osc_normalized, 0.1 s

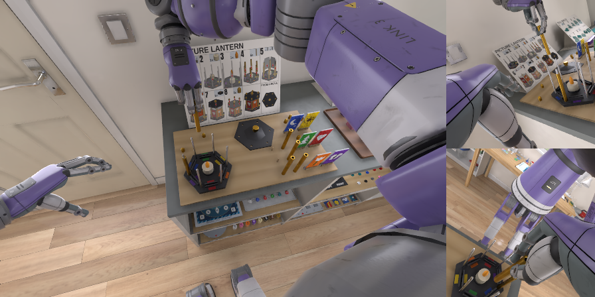R 455 -81 1089, -6 1 -100, -99 12 6, 2, tips 16 37 124, 24 53 125, 5 54 125, -10 43 56. L 366 207 993, 11 -45 -88, -67 62 -40, 96, tips 15 12 123, 21 -106 124, 4 -106 125, -13 -107 122. Base. Head -21 55. Camera 99 -25 1400, 54 -20 -82, -35 -94 0

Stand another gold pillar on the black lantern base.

[0.008, 0.038, -0.023, 0.007, 0.005, 0.000, 1.00, 0.000, 0.000, 0.000, 0.000, 0.000, 0.000, 0.000, 0.000, 0.000, 0.000, 0.000, 0.000, 0.000, 0.000, 0.000, 0.000, 0.000, 0.000, -1.00, 0.000, 0.000, 0.000, 0.000, 0.000, 0.000, 0.000, 0.000, 0.000, 0.000, 0.000, 0.000, 0.000, 0.000, 0.000, 0.000, 0.000]
